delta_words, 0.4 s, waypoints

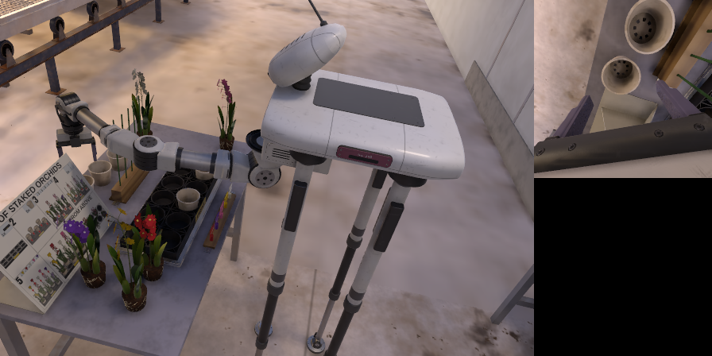R -576 940 1223, 2 100 -5, 92 0 39, 96. Base. Camera 1107, 8 61 79, 99 -13 0

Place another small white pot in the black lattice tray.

R left 1 down 66 near 12 tipnear 2 cw 4 B500500500
